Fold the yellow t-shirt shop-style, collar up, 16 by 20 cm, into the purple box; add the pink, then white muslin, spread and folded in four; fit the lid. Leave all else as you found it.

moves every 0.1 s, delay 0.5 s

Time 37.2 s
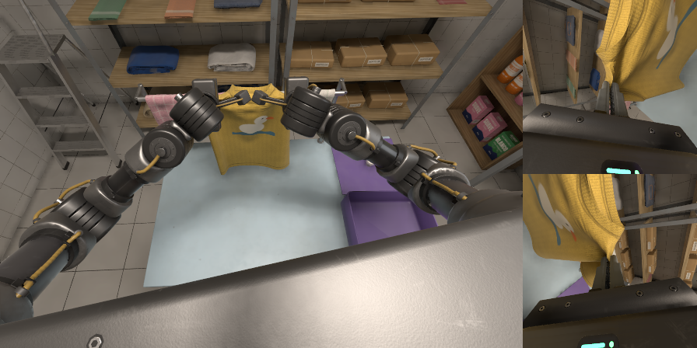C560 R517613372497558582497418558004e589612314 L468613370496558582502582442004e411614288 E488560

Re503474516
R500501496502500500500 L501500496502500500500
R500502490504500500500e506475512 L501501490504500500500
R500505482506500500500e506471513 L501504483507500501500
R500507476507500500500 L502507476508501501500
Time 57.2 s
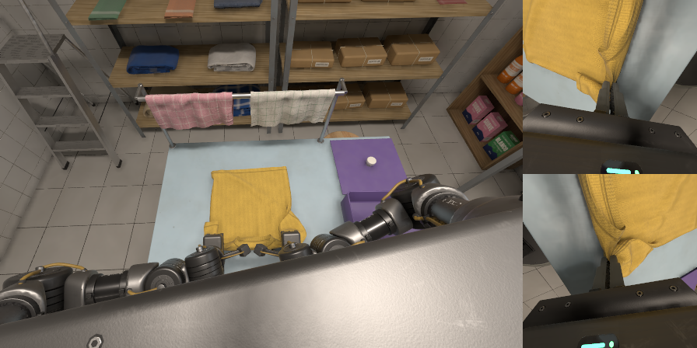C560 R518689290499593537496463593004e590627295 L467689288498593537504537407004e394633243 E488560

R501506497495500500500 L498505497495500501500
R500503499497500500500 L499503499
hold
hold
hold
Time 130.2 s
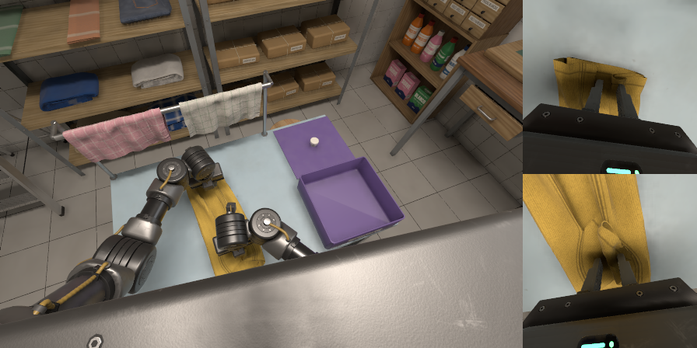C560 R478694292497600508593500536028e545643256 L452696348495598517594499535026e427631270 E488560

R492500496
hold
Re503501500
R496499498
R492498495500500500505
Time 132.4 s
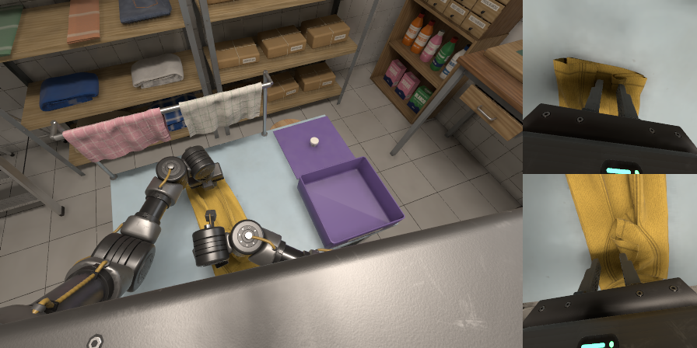C560 R468687287494599516591499542035e543642261 L452696348495598517594499535026e427631271 E488560

R524494501503481498500 L492481487501507502500
R523496501503481498500 L490487482501510503500
R522497501502482498500 L488490478500512504503
R521498501501483498500 L486492471499515504500
R519498501501484499500 L486493467499517504500
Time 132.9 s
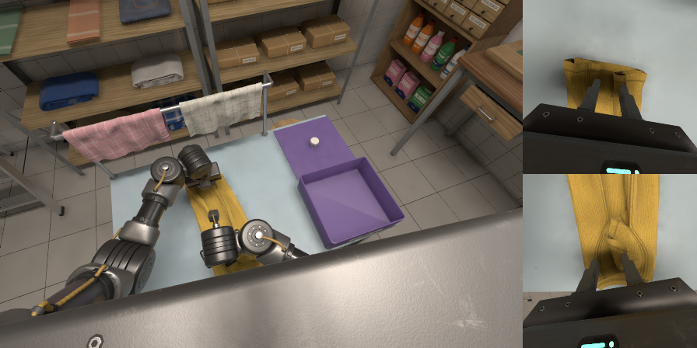C560 R475684288494598518581494558040e549643255 L450690346493598518595501531034e428633266 E488560

R517498501501485499500 L486495465499518505500
R515499501501487499500 L488496465499518506500
R513499501501488499500 L490497465499518506500
R512500501501488500500 L491498465499518505503
R511500500501488500500 L493498466498518505500e516504466
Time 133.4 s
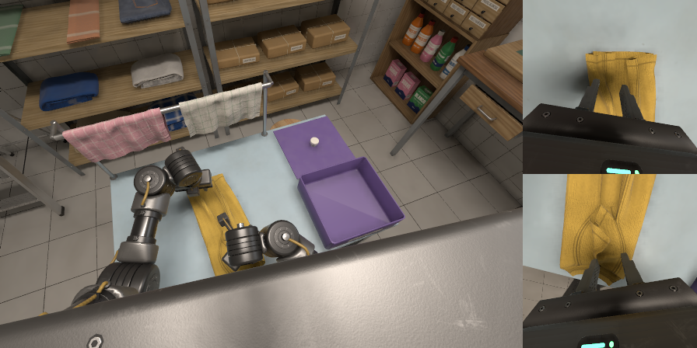C560 R487682288491598519558490581040e557644247 L444683335493598520599505511037e433639253 E488560

R511499500501489500500 L495498468498517504500e512503467
R508499501501493499500 L498498480499511503500e499503474
L499500492500505501500e487503483
Le479503488
R499500501 Le478501490
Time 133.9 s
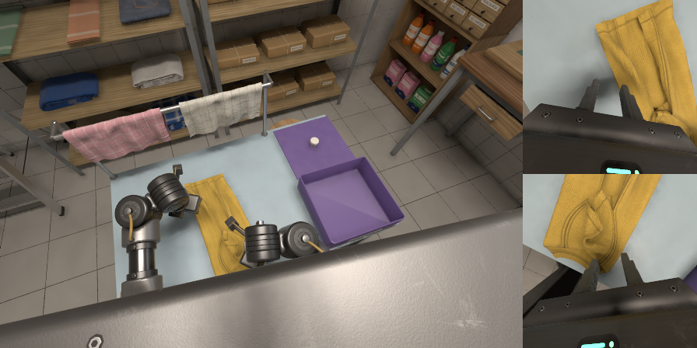C560 R494682289487598518538489592040e560644239 L438682317491597522597514479039e443643236 E488560

Le478501492
Le478500493
Le479500494
Le479499496
Le480499498
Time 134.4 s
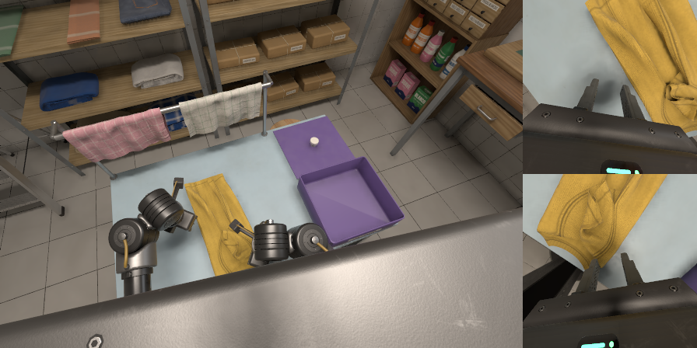C560 R496682289486598517530487594040e560643237 L437681310491597522592517466040e437644227 E488560

hold
Re510501506
Re518501512
Re522501516
Re519500516
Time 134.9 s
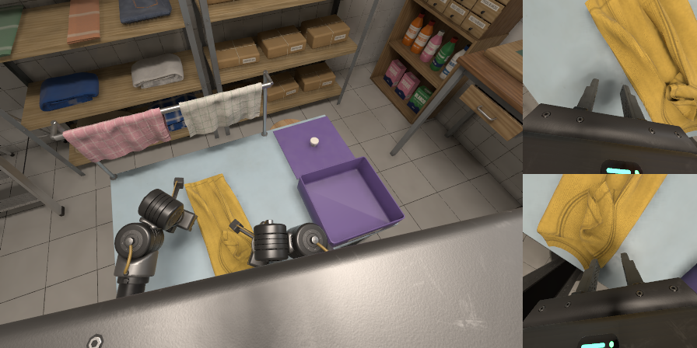C560 R496682289487598517530487594040e560643238 L437681310491597522592516466040e427644225 E488560

Re518500516
Re516499516
R503500500500496500500e512499507 L501499491500505501500
R508500501500491500500 L502499478499512503500
R511500500501488500500 L505499469499517503500
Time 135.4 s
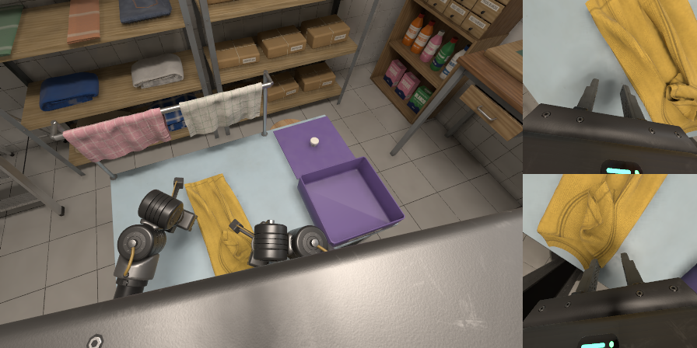C560 R496682289487598517530487594040e567644243 L437681310491597522592517466040e426644224 E488560

R512499500501486500500 L509500467499519502500
R512499501501485499500 L512501468499519501500
R511500501500485499500 L512501469499519501500
R511501502500486500500 L512501470499519500500e507495466
R510501501500486500500 L513502469499519499500e512494466
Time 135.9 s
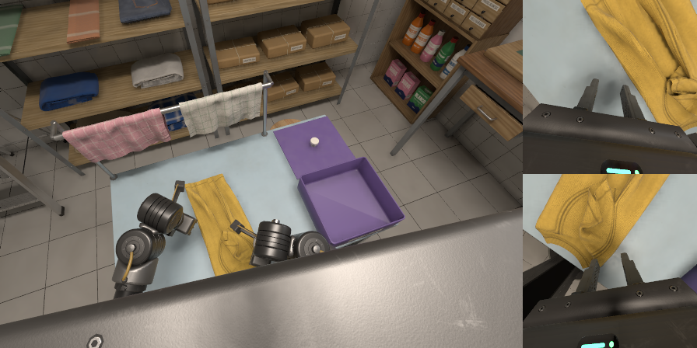C560 R498682289485598516523488596040e572643243 L438681304491597522588518456040e426644217 E488560

R510501501501486500500 L514503469499519499500e519492466
R510501501501486499500 L514503469499519498500e526490466
R510502501500486500500 L514503470499518498500e532488468
R509502501500486500500 L514504470499518498500e538486469
R506501501500489500500 L512504476499516498500e534487476
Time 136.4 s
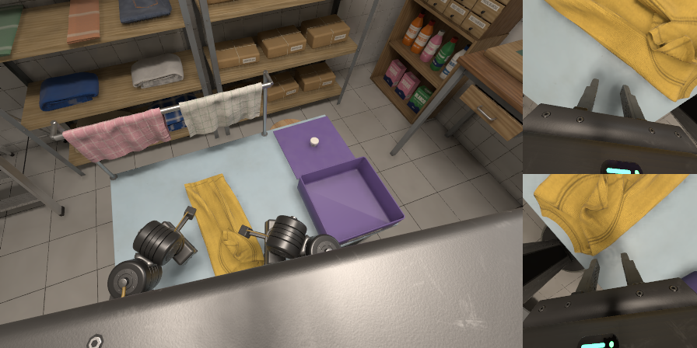C560 R504682290482598512498487599040e567642229 L443681289498597523568518429040e430642201 E488560

R504501501500492499500 L509503482499512498500e527490484
R503501501500495499500 L505501491e515494492
L502501496500502500500e505498497
Le499500500
L499500500e499500500
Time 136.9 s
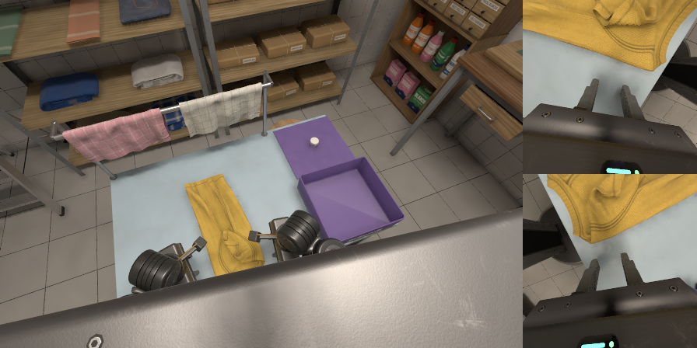C560 R508683290479597508474487596040e556639219 L450683273508598521543515411040e446635185 E488560

Le500500501
L500500500
R499500499 L502501500
R496502497499499500500 L506503500499500499500
R492505494 L510505500498499499500
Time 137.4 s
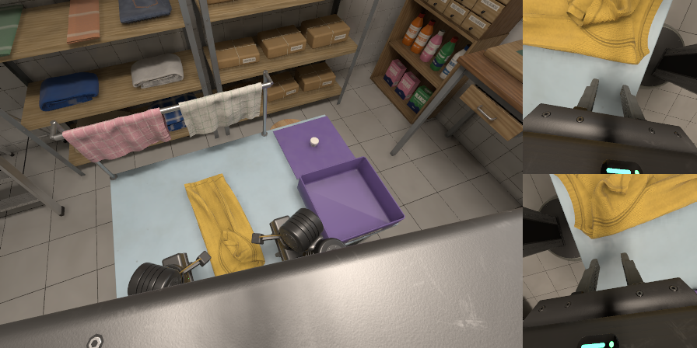C560 R509683290479598507468487594040e555639219 L452683270511597519536514408040e450634183 E488560

R487508491498498499500 L516507500497498499500
R484510489497497499500 L520509500496498499497
R482510488497496499500 L523511500496498498500
R482511488497496499497 L524511499496498497500
R483511488497496499500 L523511499496498498500
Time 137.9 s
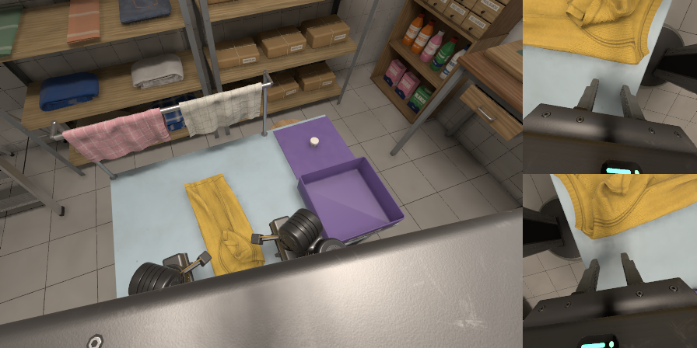C560 R508684290479598506468488594040e556639219 L454684270512598519536513408040e448634184 E488560

R484510488497497499500 L522510499496498498500
R488507490498497499500 L516508499497498499500
R492504494 L511505499498499498500
R496502497499499500500
hold
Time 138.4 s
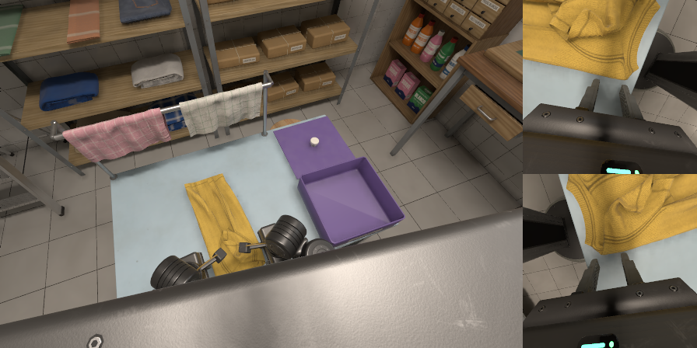C560 R500689284481598501462492592037e558641225 L464689270514598513540506408037e439638189 E488560

hold
hold
hold
R500501500 L500502501
R499506500499500500500 L501506501499500500500
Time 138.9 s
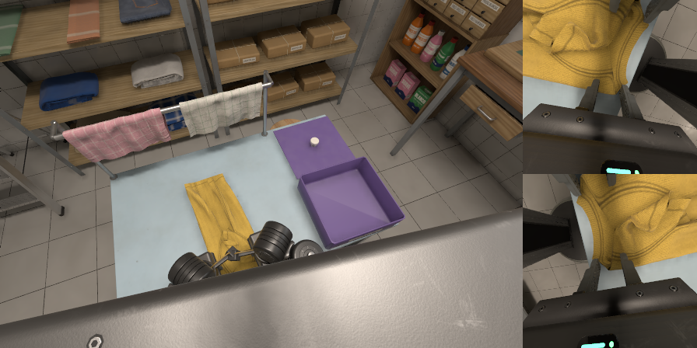C560 R495692281483598497459495591037e558641227 L470692269515598509542502409037e439639191 E488560

R498511501498500500500 L500511502498500499500
R497513502497500500500 L500513502
R497512502 L501512502498500499500
R498508501499500500500 L500508501
R499505500
